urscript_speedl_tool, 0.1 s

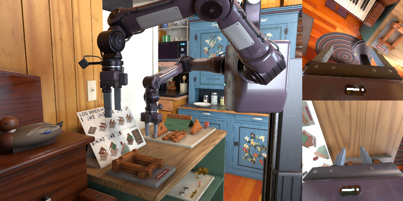R -1 376 1280, -1 100 0, 87 1 -50, 40. L -119 138 749, 0 100 0, 9 0 100, 110. Base. Camera 499, 0 14 99, 100 1 0

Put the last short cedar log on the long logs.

speedl(in_tool([0.239, 0.026, 0.009, 0.00, 0.00, 0.00]), a=5) # right
rq_move(162) # right
speedl(in_tool([-0.002, 0.004, -0.002, 0.00, 0.00, 0.00]), a=5) # left
rq_move(0) # left
set_base([0.000, 0.000, 0.00])
